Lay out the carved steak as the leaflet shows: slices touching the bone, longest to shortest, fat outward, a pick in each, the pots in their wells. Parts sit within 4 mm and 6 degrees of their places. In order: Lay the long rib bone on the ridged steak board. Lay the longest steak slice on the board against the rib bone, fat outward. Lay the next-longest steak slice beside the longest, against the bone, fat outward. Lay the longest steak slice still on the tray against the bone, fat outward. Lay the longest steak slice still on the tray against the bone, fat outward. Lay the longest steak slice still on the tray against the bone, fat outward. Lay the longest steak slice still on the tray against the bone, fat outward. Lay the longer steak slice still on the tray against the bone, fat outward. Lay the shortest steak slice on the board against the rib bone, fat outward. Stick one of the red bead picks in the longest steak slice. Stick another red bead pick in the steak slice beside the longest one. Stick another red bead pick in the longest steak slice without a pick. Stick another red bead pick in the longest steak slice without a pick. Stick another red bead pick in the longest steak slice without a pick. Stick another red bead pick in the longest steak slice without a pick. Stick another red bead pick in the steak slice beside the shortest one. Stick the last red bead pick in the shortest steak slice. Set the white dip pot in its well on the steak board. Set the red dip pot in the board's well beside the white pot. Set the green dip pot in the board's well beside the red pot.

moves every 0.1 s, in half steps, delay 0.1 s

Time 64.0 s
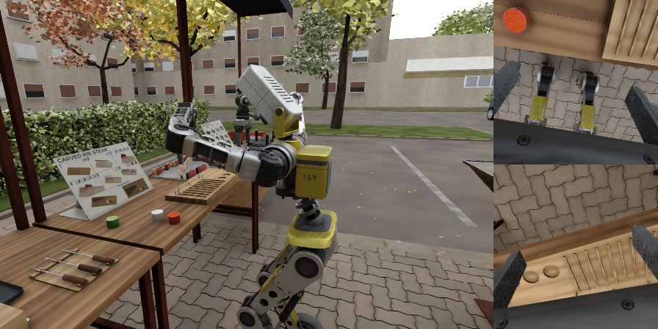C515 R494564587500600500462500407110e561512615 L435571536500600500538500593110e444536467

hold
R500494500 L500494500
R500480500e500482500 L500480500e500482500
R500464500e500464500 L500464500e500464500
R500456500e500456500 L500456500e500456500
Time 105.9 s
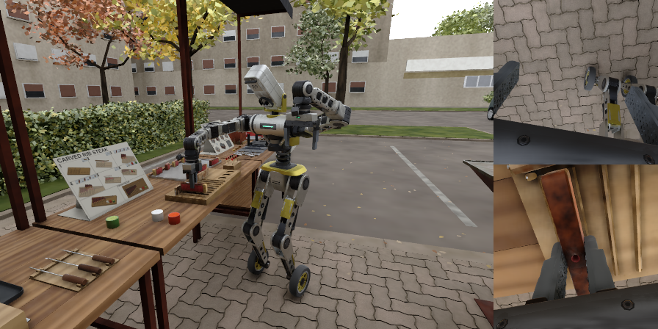C515 R432614568500600500529500596019e447553638 L551552509500600500424500565110e602526551

R498514497
R497510499
R494506501
hold
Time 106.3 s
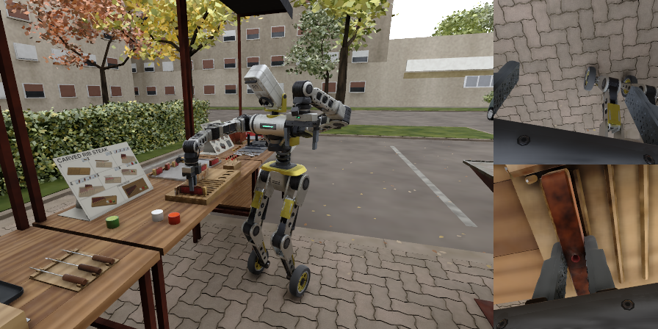C515 R431616567500600500529500596019e449555637 L551552509500600500424500565110e602526551

R498502501
R500500500
hold
R500500500502500499510
R500500500502500499503
R500498500
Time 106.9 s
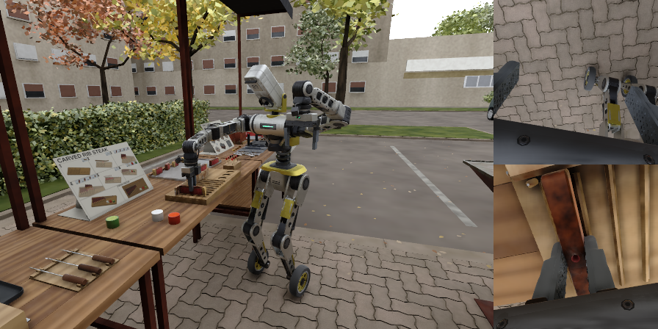C515 R430617567500600501529499596023e449555636 L551552509500600500424500565110e602526551

R500484500
R501464502
R501438509498498501500
R497426523500492500500
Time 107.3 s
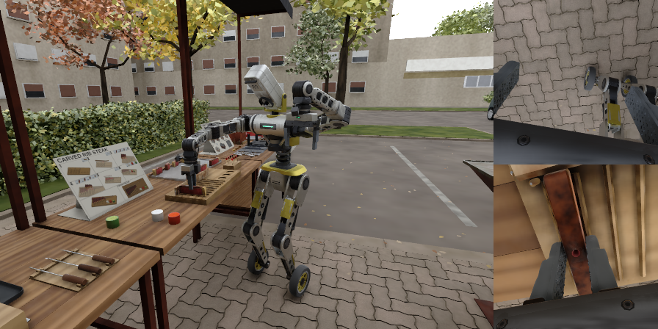C515 R430613567500600501529499596022e449553637 L551552509500600500424500565110e602526551

R493446552500482500500
R495474579500472500500
R492490599502466499500
R491496613502460499500
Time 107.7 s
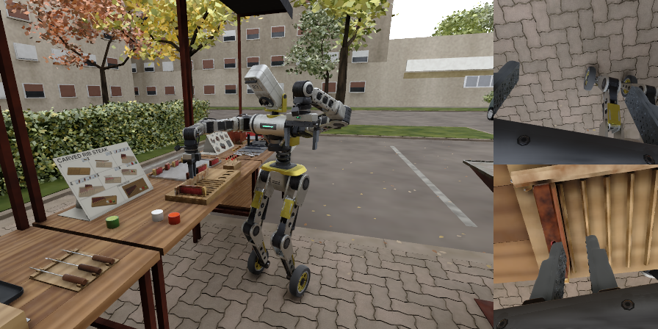C515 R430602578499600500517500599022e437547650 L551552509500600500424500565110e602526551

R489500626501456497500
R488502631501454497500
R490502631502454499500
R491502630502454499500
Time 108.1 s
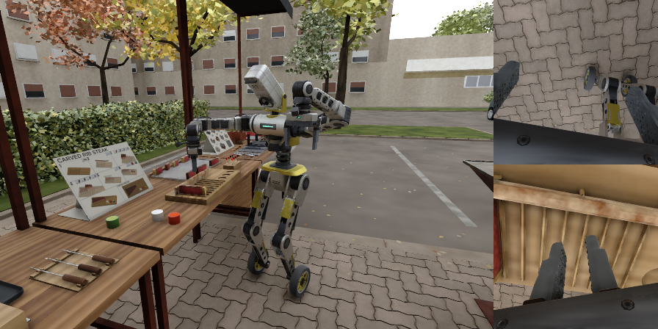C515 R427601604499600500486500599022e425547676 L551552509500600500424500565110e602526551

R491502632502454499500
R489502633502454499500
R488502631502454499500
R490502631501452497500
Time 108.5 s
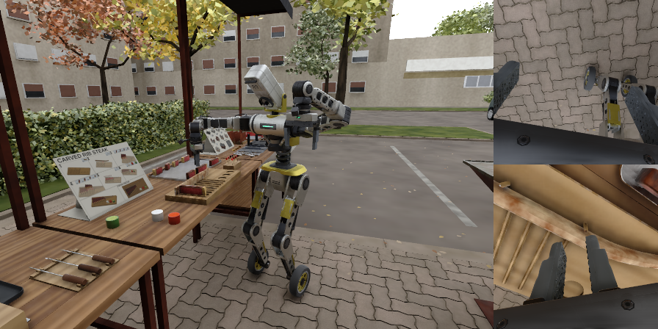C515 R425601632499600500454500589022e424548704 L551552509500600500424500565110e602526551

R490502631501452497500
R490502631502454499500
R490502631502454499500
R489502629502454499500
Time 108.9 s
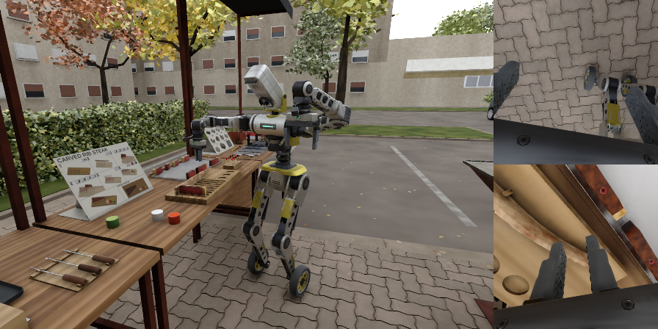C515 R423601660499600500426500567022e434548732 L551552509500600500424500565110e602526551

R491508621502458499500e581502589
R491526602500464500500e574506568
R493538573500474500500e554502545
R495538540502486499500e526496522
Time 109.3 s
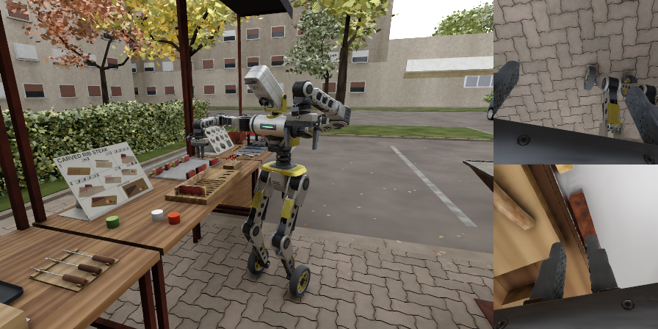C515 R421604685500600499409500542022e452548751 L551552509500600500424500565110e602526551

R497532515503494501500e506496506
R500518504e499500503
R501504502500500500500e501502502
hold
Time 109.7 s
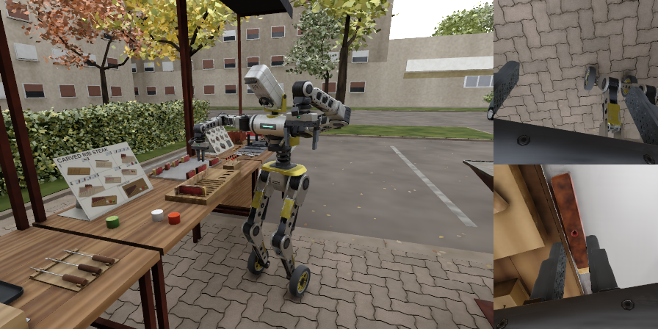C515 R421610691500600500406500535022e455547754 L551552509500600500424500565110e602526551

hold
R501516497500500500512
R500534496
R499546498
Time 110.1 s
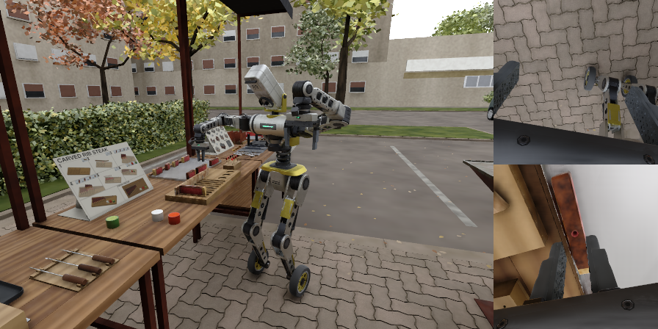C515 R421612691500600500406500535026e455547754 L551552509500600500424500565110e602526551

R500550500
R500542500
R500530500
R500514500
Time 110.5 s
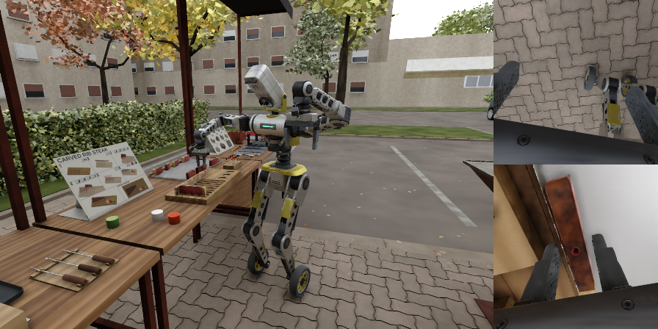C515 R421621690500600500406500535034e453547752 L551552509500600500424500565110e602526551

R500504500
hold
hold
R500500500500500500496
hold
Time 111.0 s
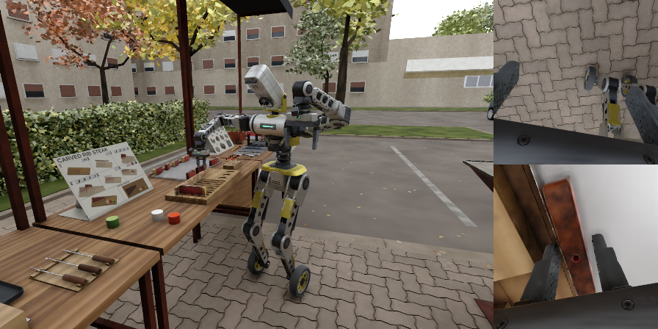C515 R421623690500600500406500535034e452547752 L551552509500600500424500565110e602526551

R500500500500500500496
hold
R500500500500500500496
hold
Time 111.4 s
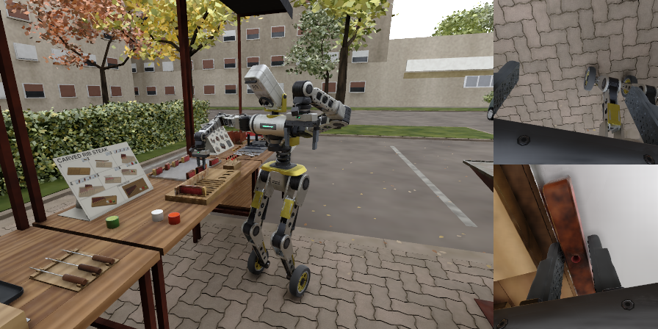C515 R421623690500600500406500535022e452547752 L551552509500600500424500565110e602526551

R500500500500500500496
hold
R500500500500500500496
hold
R500490500500500500496
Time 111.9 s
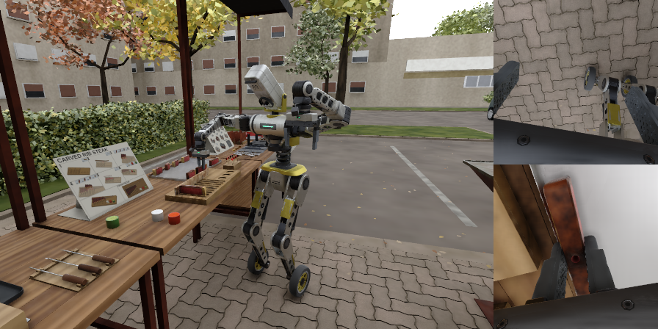C515 R421623690500600500406500535019e452547752 L551552509500600500424500565110e602526551

R500472500
R499446498
R499420498e513506511
R501408486500506500500e501510502
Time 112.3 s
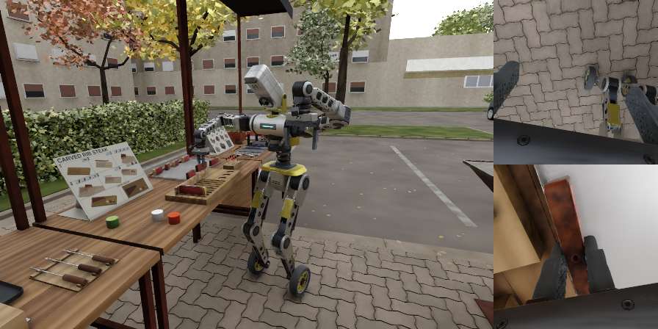C515 R421617690500600500406500535019e454547753 L551552509500600500424500565110e602526551

R504406463500514500500
R509426431502526499500
R512458396502538499500
R512482373500546500500
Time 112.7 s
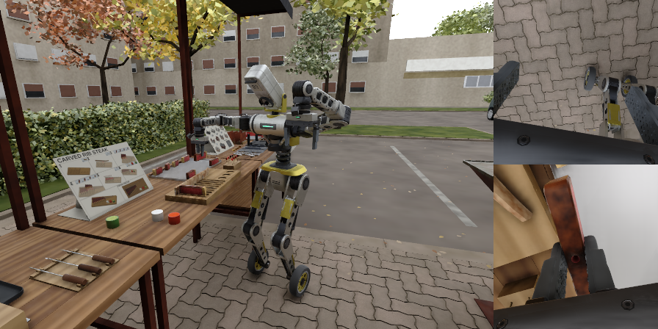C515 R422599683500600500411500545019e449548749 L551552509500600500424500565110e602526551

R513494366500550500500
R515500365498554501500
R515500365498554501500
R514500363498552501500e455494369
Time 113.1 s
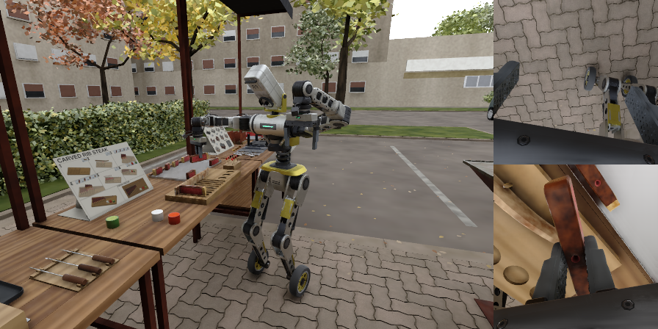C515 R424596654500600501433499574019e431547726 L551552509500600500424500565110e602526551

R514500363498552501500e468490364
R514498363498552501500e481494363
R515498365498552501500e495496367
R515500365498552501500e508496366
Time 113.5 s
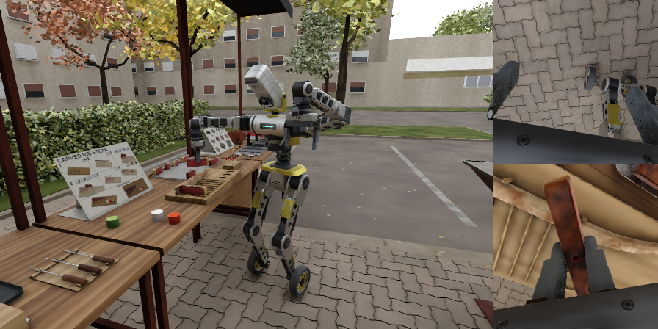C515 R427596625500600501466499594019e423546696 L551552509500600500424500565110e602526551

R514500363498552501500e523496363
R514500363498552501500e536494366
R512500364498552501500
R509516384498546501500
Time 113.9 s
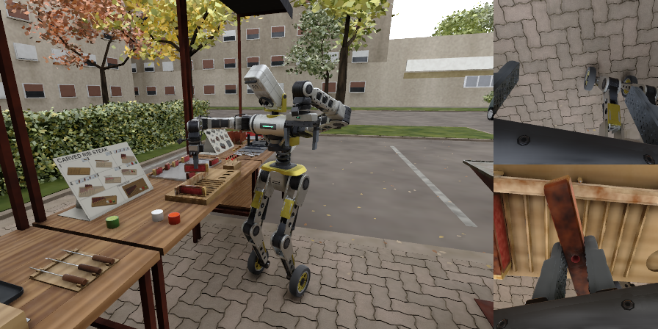C515 R431596595501600501504499600019e428545667 L551553509500600500424500565110e602526551

R506546418498532501500
R501562453498518501500
R496554481499508503500
R496534498
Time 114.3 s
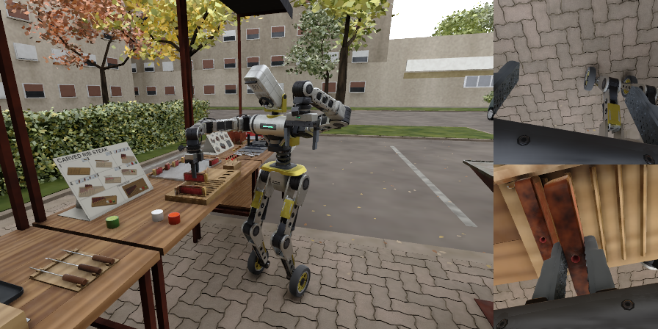C515 R433604576501600501528499596019e438548648 L551552509500600500424500565110e602526551

R498514501
hold
hold
hold
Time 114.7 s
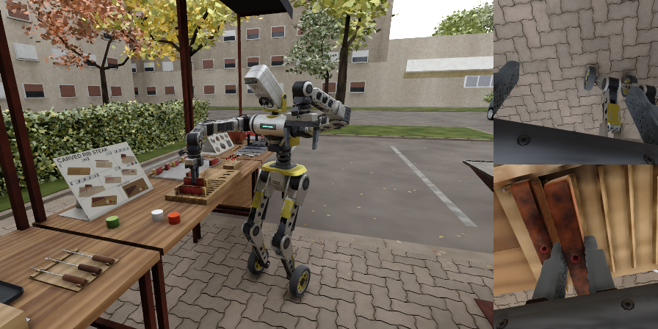C515 R433609576500600500529500596019e438551648 L551552509500600500424500565110e602526551

hold
R500512500
R499524498
R498528497
R497522495
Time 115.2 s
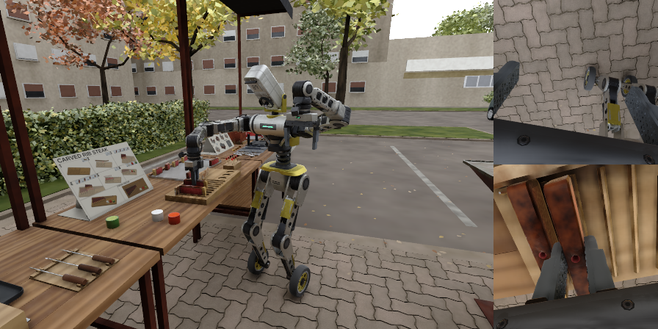C515 R432612576500600500529500596019e438552647 L551552509500600500424500565110e602526551

R498520497
R496516498
R496510500
R494506501
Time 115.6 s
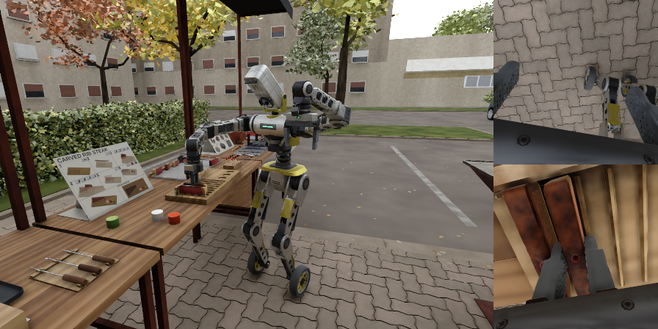C515 R432616575500600501529500596019e440554646 L551552509500600500424500565110e602526551

hold
hold
hold
R500502500500500500510
R500502500500500500503
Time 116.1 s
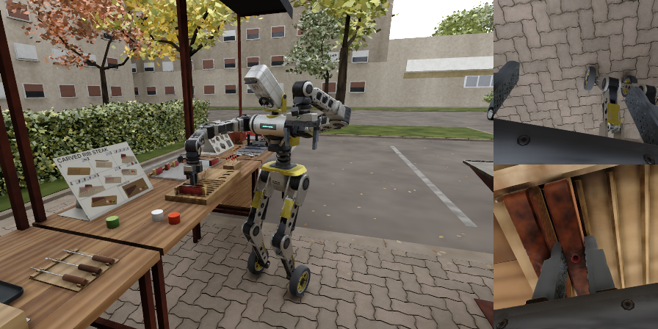C515 R431617575500600500529500596019e440555646 L551552509500600500424500565110e602526551

R500494500
R500482500
R500466500
R500452500
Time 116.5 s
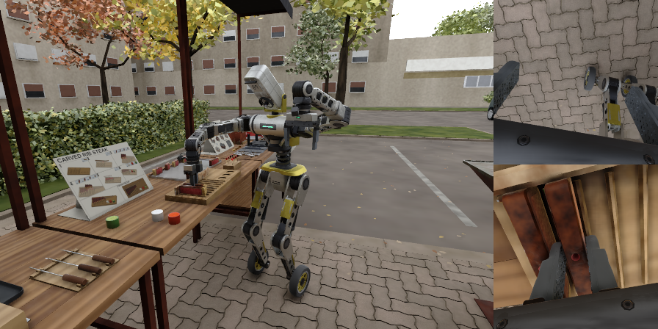C515 R431615575500600500529500596022e439554646 L551552509500600500424500565110e602526551

R500450500
R500462500
R500478500
R500490500
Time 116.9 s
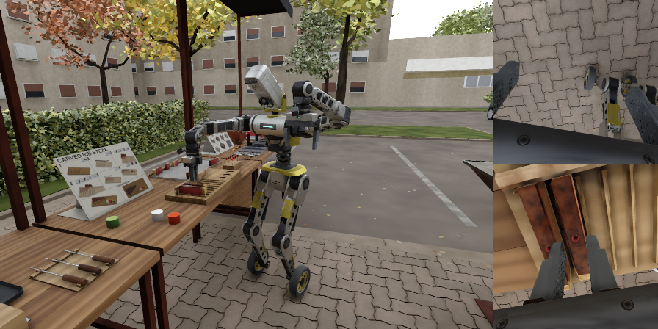C515 R431606575500600500529500596022e439549647 L551552509500600500424500565110e602526551

hold
hold
hold
B500500495
B500500481
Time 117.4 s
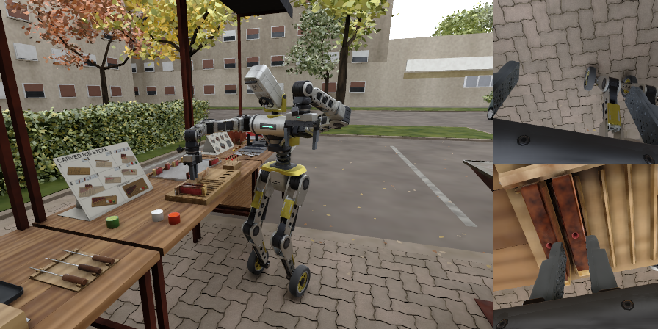C515 R431605575500600500529500596022e439549647 L551552509500600500424500565110e602526551

R498502501 L498500501 B500500464
R497502502 L496500500 B500500455
R498500504 B500500458
L500500500 B500500473
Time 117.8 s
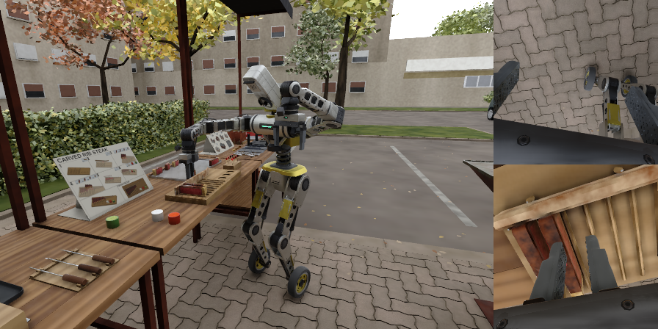C515 R423605586500600500538500592022e437549657 L537552510500600500431500572110e592526547

R502498499
R504500495 L504500500
R502500496
hold
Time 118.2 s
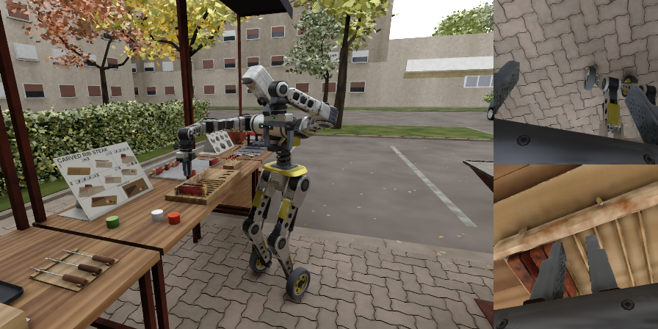C515 R420605592500600500542500591022e437549662 L529552510500600500434500575110e586526545

hold
hold
hold
R502490511500496500512
